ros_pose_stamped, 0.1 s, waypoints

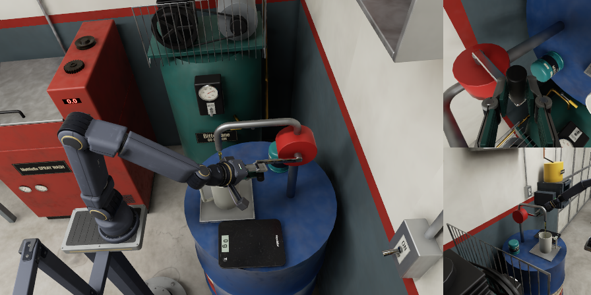R 576 60 282, 69 45 -56, -62 -1 -78, 22. Camera 535 -539 1073, -6 66 -75, 100 -1 -9
pose: {position: {x: 0.5763, y: 0.0600, z: 0.2824}, orientation: {x: -0.694, y: 0.546, z: -0.151, w: 0.444}}
gripper: {position: 0.0217}

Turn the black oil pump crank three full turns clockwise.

pose: {position: {x: 0.6062, y: 0.0602, z: 0.3584}, orientation: {x: -0.675, y: 0.510, z: -0.202, w: 0.494}}
gripper: {position: 0.0115}
